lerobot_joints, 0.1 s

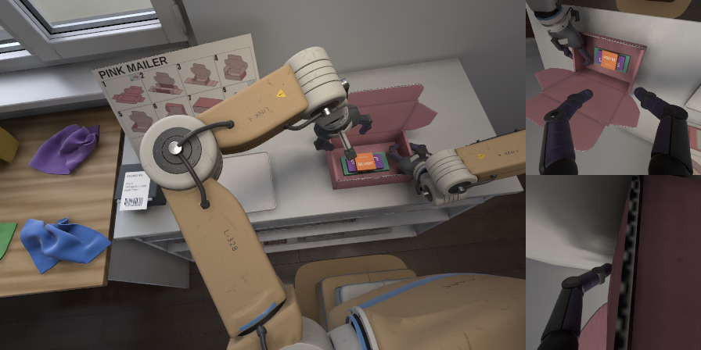R joints 82 0 -117 93 -75 -65 97, 488 -100 783, 80 -4 -60, -2 99 -10, 3, tips 0 -8 145, 0 12 144. L joints 111 28 -97 101 -65 13 91, 437 105 961, 15 -37 -92, -19 90 -40, 62, tips 0 40 146, 0 -39 147. Torso joints 438. Base. Camera 107 282 1559, 40 4 -91, -9 -99 -8
{"right_j1.pos": 81.6, "right_j2.pos": -0.4, "right_j3.pos": -117.0, "right_j4.pos": 93.2, "right_j5.pos": -75.5, "right_j6.pos": -64.9, "right_j7.pos": 97.4, "right_grip.pos": 2, "right_thumb_x.pos": 0.0, "right_thumb_y.pos": -8.1, "right_thumb_z.pos": 144.8, "right_index_x.pos": 0.0, "right_index_y.pos": 11.6, "right_index_z.pos": 144.0, "left_j1.pos": 110.9, "left_j2.pos": 28.2, "left_j3.pos": -96.6, "left_j4.pos": 101.3, "left_j5.pos": -64.9, "left_j6.pos": 13.0, "left_j7.pos": 91.5, "left_grip.pos": 49, "left_thumb_x.pos": 0.0, "left_thumb_y.pos": 39.7, "left_thumb_z.pos": 146.1, "left_index_x.pos": 0.0, "left_index_y.pos": -39.1, "left_index_z.pos": 146.6, "t1.pos": 438.0, "forward.pos": 0.0, "left.pos": 0.0, "turn_left.pos": 0.0}

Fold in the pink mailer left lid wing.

{"right_j1.pos": 79.8, "right_j2.pos": -1.7, "right_j3.pos": -118.4, "right_j4.pos": 90.9, "right_j5.pos": -75.6, "right_j6.pos": -67.5, "right_j7.pos": 98.5, "right_grip.pos": 0, "right_thumb_x.pos": 0.0, "right_thumb_y.pos": 10.9, "right_thumb_z.pos": 134.6, "right_index_x.pos": 0.0, "right_index_y.pos": -13.7, "right_index_z.pos": 130.7, "left_j1.pos": 109.5, "left_j2.pos": 34.2, "left_j3.pos": -94.4, "left_j4.pos": 96.3, "left_j5.pos": -62.5, "left_j6.pos": 19.6, "left_j7.pos": 88.1, "left_grip.pos": 50, "left_thumb_x.pos": 0.0, "left_thumb_y.pos": 39.5, "left_thumb_z.pos": 146.1, "left_index_x.pos": 0.0, "left_index_y.pos": -39.8, "left_index_z.pos": 146.6, "t1.pos": 437.5, "forward.pos": 0.0, "left.pos": 0.1, "turn_left.pos": 0.0}
